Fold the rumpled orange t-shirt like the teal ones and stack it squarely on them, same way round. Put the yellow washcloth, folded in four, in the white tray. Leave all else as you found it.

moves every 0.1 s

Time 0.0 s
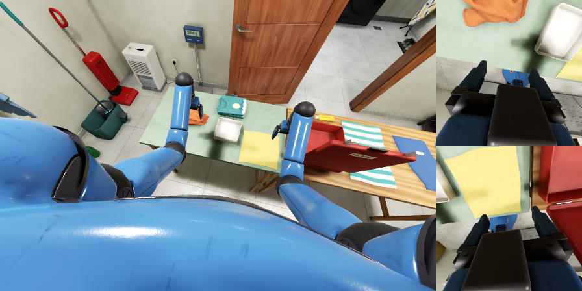C563 R587676348500600500598500479094e565640274 L462668383500600500598500479094e453634307 E512563

hold
B501502500
B503509500
B507518500
B511527500
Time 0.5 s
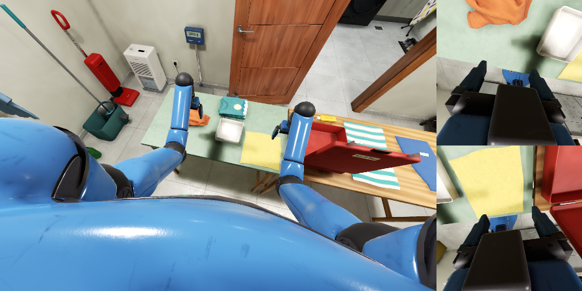C563 R586676348499600500598501479094e565640274 L461668384500600501598501479094e453634308 E512563

B514535500
B516543501
B518549501
B521553500
B523557500
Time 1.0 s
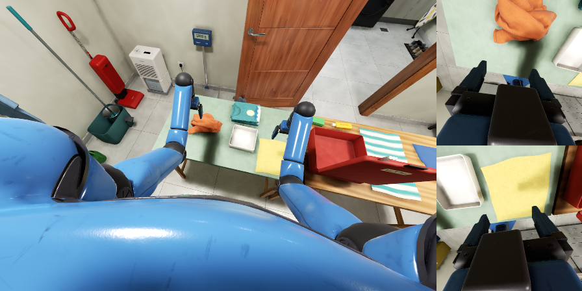C563 R587675348500600500598500479094e568640272 L462668383500600500598500479094e456634306 E512563

R500500500 B523560500
B524562500
B524563500
B524562501
B523559501
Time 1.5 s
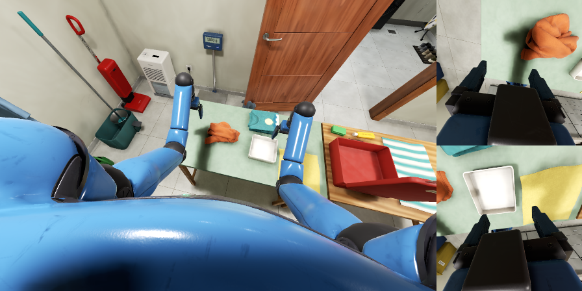C564 R587676347500600500598500479094e569640272 L462669383500600500598500479094e457634305 E512563

B521555500
B519551500
B517545500
B515538500
B512531500
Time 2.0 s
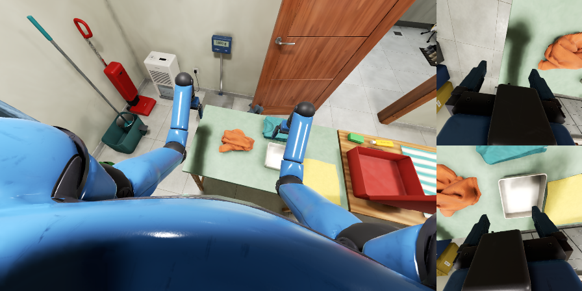C564 R587676347500600500598500479094e568640272 L462669383500600500598500479094e456634306 E512563

B509522500
L502498498 B505513500
hold
hold
hold
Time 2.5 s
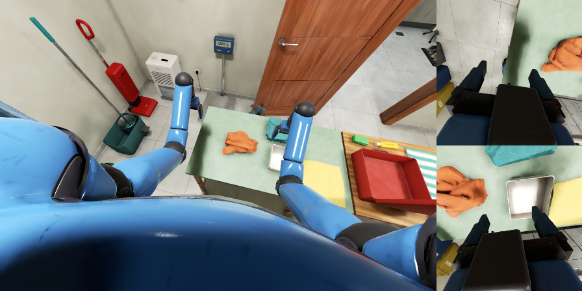C563 R587676348500600500598500479094e565640274 L462668383500600500598500479094e453634307 E512563

hold
hold
hold
hold
hold
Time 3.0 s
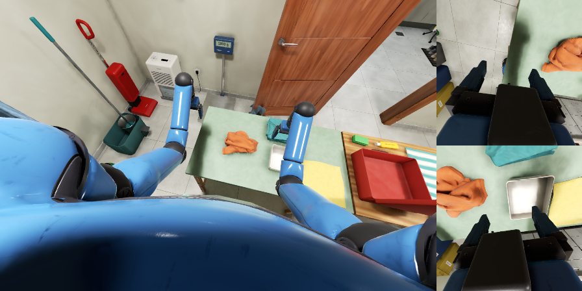C564 R587676347500600500598500479094e566640273 L462669383500600500598500479094e454634307 E512563

hold
hold
E491500
E473500
E455501
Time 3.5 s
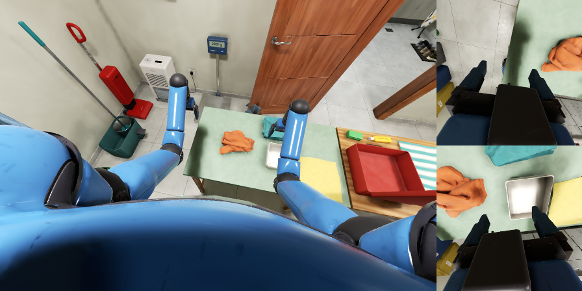C563 R579676353500600500599500485094e562640278 L452668381500600500599500485094e449634304 E508563

E453501
E467501
hold
hold
hold
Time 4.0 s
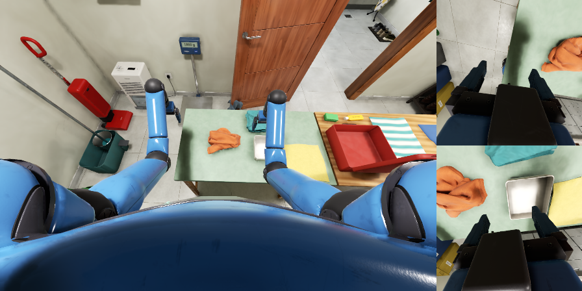C564 R561676363500600500600500499094e555640287 L432668373500600500600500499094e439634297 E500563

hold
hold
hold
R500501500 L500501500
R500506500e500506500 L500506500e500506500
R500514499e500515500 L500514499e500515500
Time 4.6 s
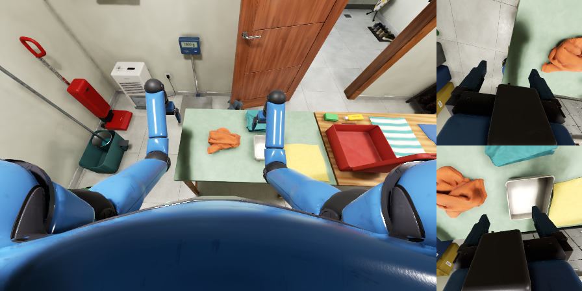C564 R561676364500600500600500500094e555640287 L431669373500600500600500500094e439634297 E500563

R500521499e500521499 L500521499e500521499
R500524500e500521499 L500524500e500521499
R500523500e500520499 L500523501e500520499
R500519500e500520500 L500520500e500520500
R500513500e500519502 L500513499e500519502
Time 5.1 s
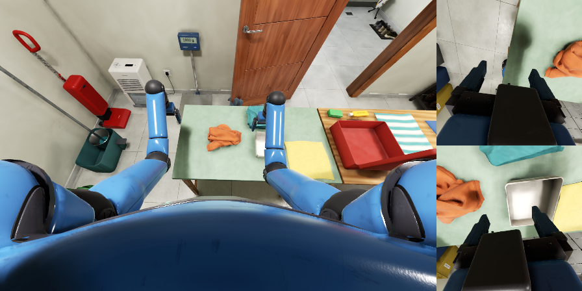C564 R561677363500600500600500500094e555640286 L431670372500600500600500500094e439634296 E500563

R500505500
L500500500
hold
hold
hold
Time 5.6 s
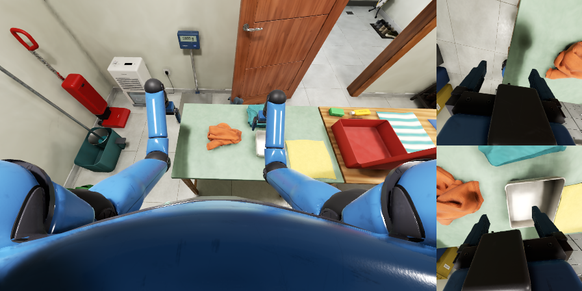C564 R561676364500600500600500500094e555640287 L431668373500600500600500500094e439634297 E500563

R499500500500499500496 L502500499500501500497
R498501501500498500492 L504501498500502500494
R497502501500496500500 L508502497500503500500
R496502501500494500488 L511503495500504500491
R494502502500492500500 L514504493500506500500
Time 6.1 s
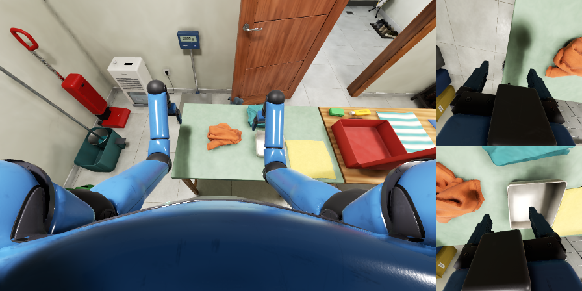C564 R560676364500600500600500504082e555640287 L434669372500600500600500496085e440635295 E500563

R492503503500491500496 L517505492500508500497
R491504503500489500500 L520506492500509500500
R491505504500488500496 L522508491500509500497
R490506504500487500500 L524508490500510500500
R489506504500485500496 L526508489500511500497
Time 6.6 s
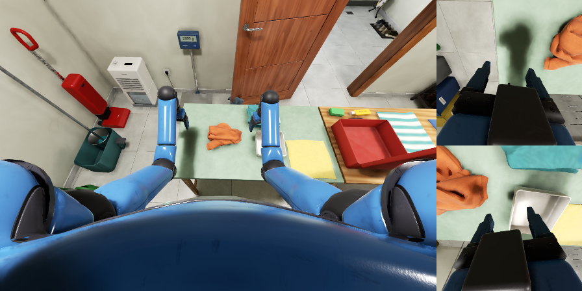C564 R555679366500600500596500527074e553639289 L446673366500600500598500478079e445638290 E500563

R488506505500484500500 L527509489500512500500
R488506505500484500497 L528510488500513500497
R488507504501483500500 L528510488500514499500
R488507505501483500496 L528510488499514499497
R487507505500482500500 L528510488500514500500
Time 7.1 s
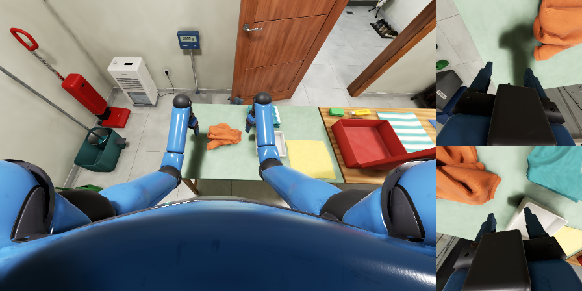C564 R548683369500600500583500556063e550638290 L461679360500600500589500454070e450641284 E500563

R488507505500482501496 L527511488500514500497
R489508504500482501500 L526511489500514500500
R489508504500482500496 L525511490500515500497
R489508504500482500500 L524511490500515499500
R490508504500482500496 L522510491500514499497
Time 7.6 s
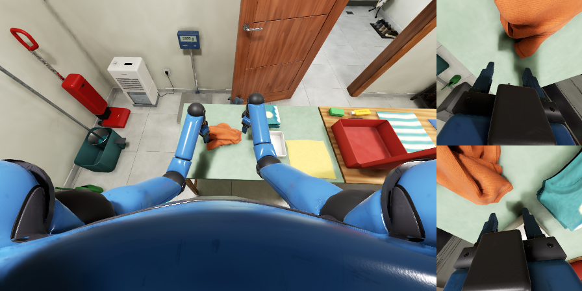C564 R542687371500600500558500581055e548636292 L476685354500600500572500431064e454643279 E500563

R491508504501483500500 L519510492500513500500
R492508503500484500496 L517510494500513500497
R494508502500484500500 L514510495500512500500
R495508502500485500500 L511510496500511500500
R496509501500487500500 L508510497500510500500
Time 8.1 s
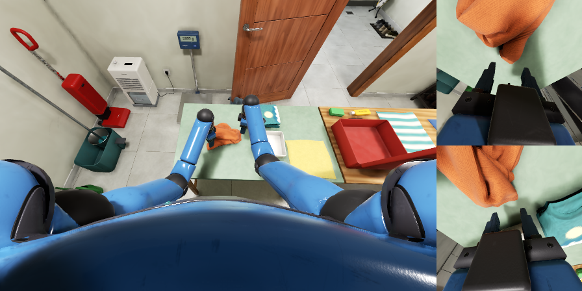C564 R538692373500600500530500595047e546635294 L485691351500600500554500416058e456644277 E500563

R496509501501489500500 L506510497500508499500
R497511501501489500500 L506512498500507499500
R497512501500489500497 L505513498500507500497
R497511501500489500500 L505511499500506500500
R498510501500490500495 L504510499500506500500
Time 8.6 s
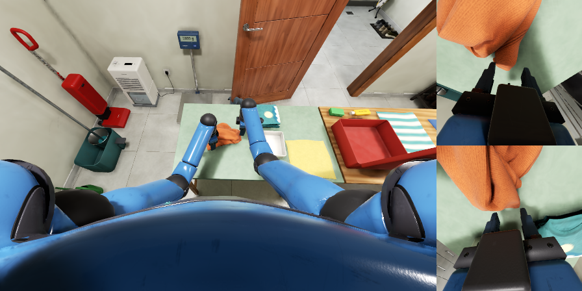C564 R536698374500600500508500600047e546635295 L488697349500600500541500409058e457644276 E500563

R499508500500493500500 L503507500500505500500
R499505500500496500500 L501505499
L501502499500501500500
hold
R500500499
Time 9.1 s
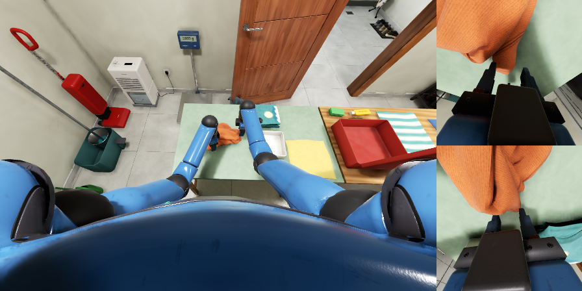C564 R535701374500600500501500600042e545634295 L489700349500600500537500407055e457644276 E500563

hold
hold
hold
R500502500 L501502500
R499505500 L502505501
R498508501 L503509501
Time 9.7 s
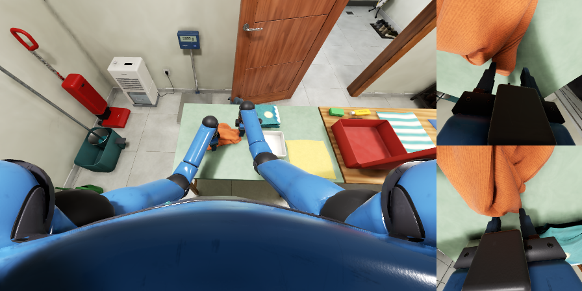C564 R535703374500600500501500600042e545634295 L489701350500600500537500407055e458644276 E500563

R497510502 L504512501500500500497
R497511501 L504514501500500500497
R498511502 L504513502500500500497
R498508501 L504510501
R498505501 L503506501
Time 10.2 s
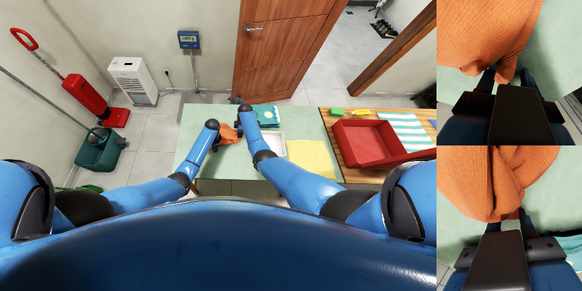C564 R534708375500600500501500600042e544633297 L491708350500600500537500407055e459643278 E500563

R499503500 L501503500
L500501500500500500497
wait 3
L500501499
hold
hold
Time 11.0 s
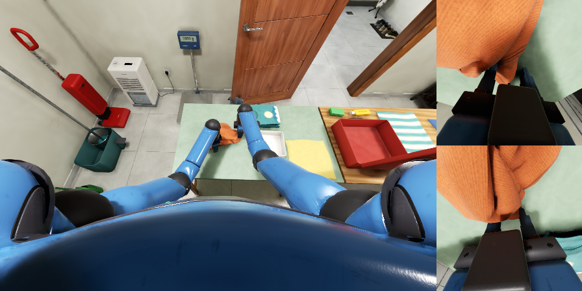C564 R534709375500600500501500600042e544633298 L492708351500600500537500407052e459643278 E500563

R500501500500500500490 L500501500500500499493
R500501500500500500490
R500500500500499500490
hold
R500501500499500500504
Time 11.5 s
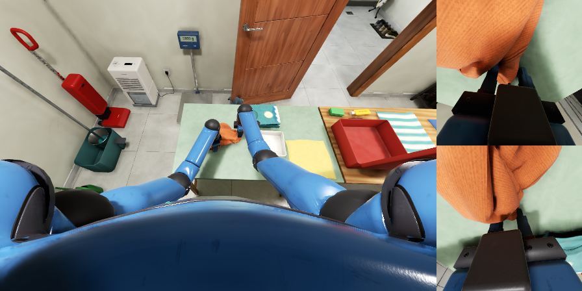C564 R534709375500600500500500600032e544633298 L492708351500600500537500407045e459643278 E500563

hold
hold
hold
R501500500500500500490 L500501499499500500492
R501500500500500500490
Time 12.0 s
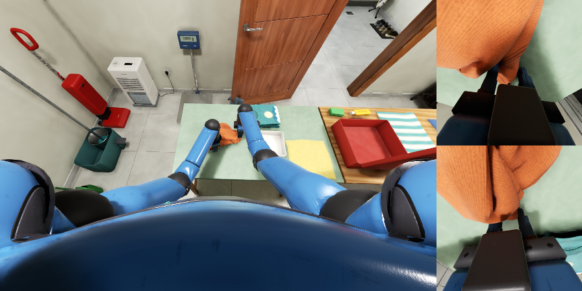C564 R534709375500600500501500600036e544632298 L492708351500600500537500407045e459643278 E500563

R500501500500500500490 L500501500500500500500
hold
R500500500500500500504
hold
R500500500500500500490 L500501499499500500490
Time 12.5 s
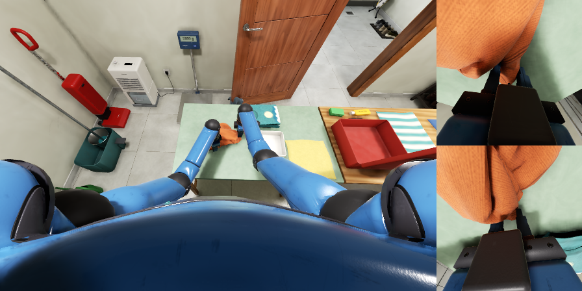C564 R534709375500600500501500600030e544633298 L492708351500600500537500407031e459643278 E500563

R500500500500500500490 L500501499499500500490
R500501500500500500490
R500501500500500500497
R500500499500500500504
R500500499500500500496 L500501500500500500492
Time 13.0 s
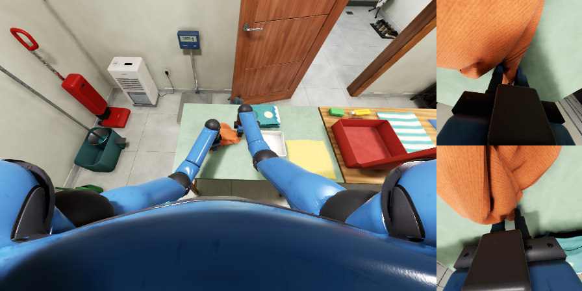C564 R534709375500600500501500600024e544633298 L492708351500600500537500407028e459643278 E500563

hold
hold
hold
hold
L500501499
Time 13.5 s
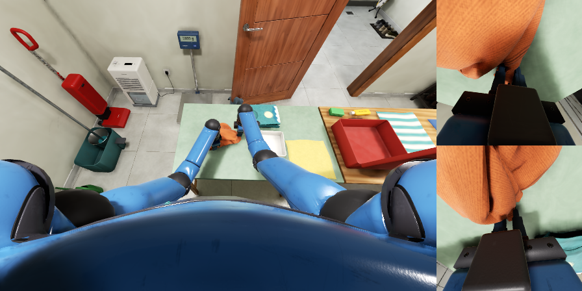C564 R534709375500600500501500600017e544633298 L492708351500600500537500407020e459643278 E500563

R500500500500500500493 L500501499500500500493
hold
hold
R500501500500500500496 L500501499499500500493
L500501500499500500493
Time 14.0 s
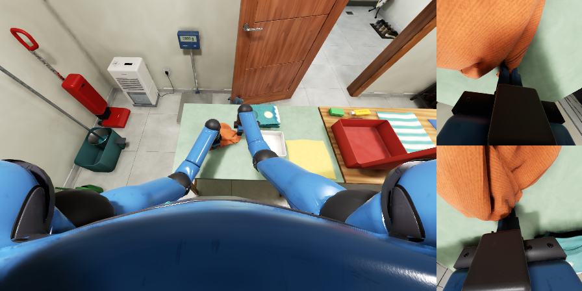C564 R534709375500600500501500600005e544633298 L492708350500600500537500407007e459643278 E500563

R500501500500500500503 L500502500
hold
R500501500499500500495
hold
R500501500500500500500
R500500500
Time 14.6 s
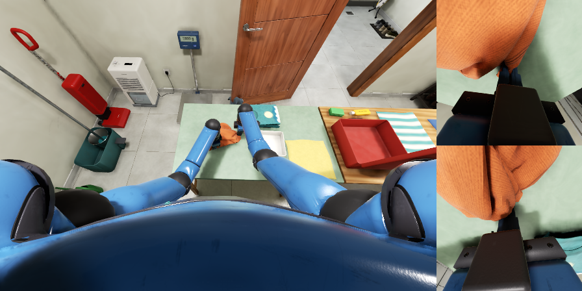C564 R534709375500600500501500600003e544632298 L492708351500600500537500407007e459643278 E500563

hold
hold
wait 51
R499495499 L498497500
R498488499 L496491500
R497479499 L495483500
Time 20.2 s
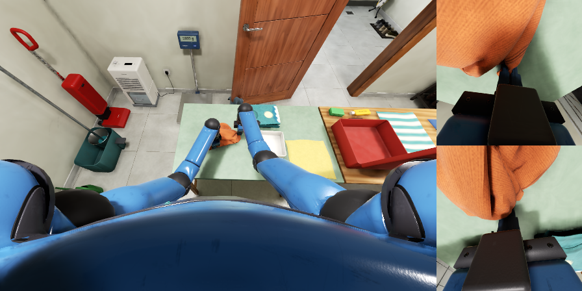C564 R533706375500600500501500600003e544633297 L491707350500600499537500407007e459643278 E500563

R496472498 L494476501
R496470497 L494474501
R496472497 L494475501
R497478498 L495480501
R498485499 L497486501
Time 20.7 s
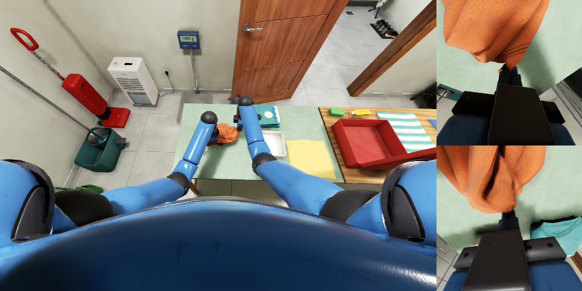C564 R532693374500600500501500600003e544635295 L488695351500600500537500407007e458643278 E500563

R499492499
L499498500500500500500
hold
hold
hold
hold
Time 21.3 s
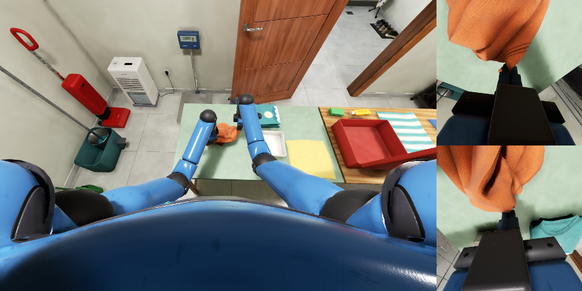C564 R531690373500600500501500600003e544635294 L487692351500600500537500407007e457643278 E500563

R498496500501501501500 L499496500501500499500
R496492500502501502500 L498492499502499497500
R493485500504502504500 L496486498503498494500
R490479500505503506500 L493481497503498493500
R487473499506503508500 L491475496504498491500
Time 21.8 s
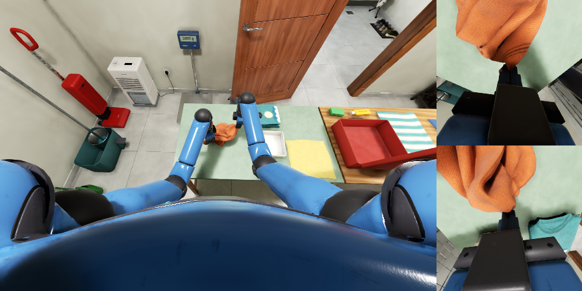C564 R528683373494600505504495600003e544636292 L485686350507600504539501408007e455645275 E500563

R485469499507504509500 L491471496505497489500
R483466500508505510500 L490468496506496488500
R482464500509505511500 L489466496506496488500
R481462500509504511500 L488465496506496488500
R482463500509504511500 L488466495506496487500
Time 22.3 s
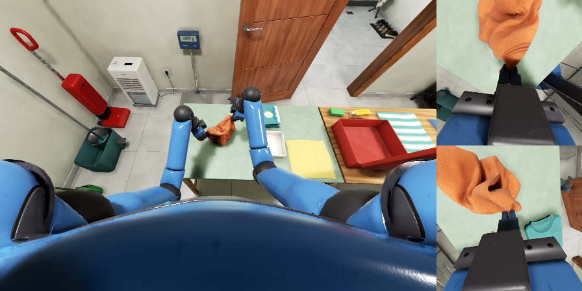C564 R519664373477595523515480597003e545639287 L480668348529594516545501411007e449647268 E500563

R483465500508505510500 L489467496506496488500
R483466500507504509500 L490469496506497489500
R483466500507504509500 L490469496506497489500
R484466499507504508500 L489469495505497489500
R483465498506504508500 L488467495506498488500
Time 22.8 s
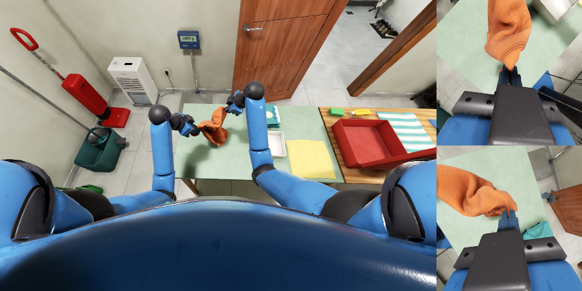C564 R509645373464585538527470592003e543640286 L473650346547583529551500414007e444648264 E500563

R482462499506504508500 L488465495506498488500
R481460499507505508500 L487464494506497488500
R480460498507505509500 L487463494507497487500
R480460498507504509500 L487463493507497487500
R480460498506504509500 L487463493506497487500
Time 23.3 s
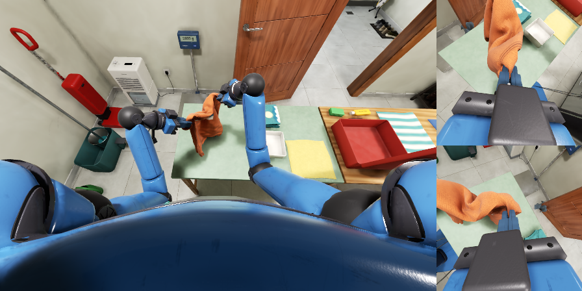C564 R499623372455573552540464585003e540638288 L466630342564565541556498417007e440648263 E500563

R482461498506505508500 L487464494506497488500
R483463498506504508500 L487466495506497489500
R484466499506504507500 L489469495506498489500
R485470499505504507500 L490472494505498490500
R488474498504503506500 L491476495504498492500
